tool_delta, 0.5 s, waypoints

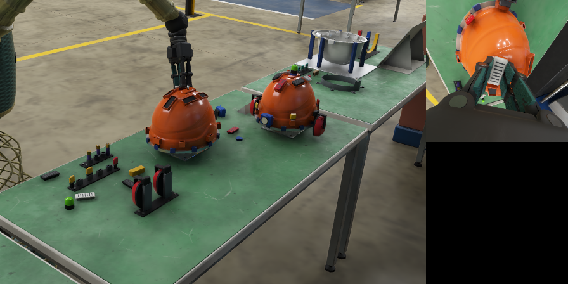R -78 641 1824, 15 87 -46, 66 -43 -61, 25. Base. Camera 875, 2 43 90, 100 -5 0

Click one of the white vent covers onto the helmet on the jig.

R500500504500499500475 B500500500
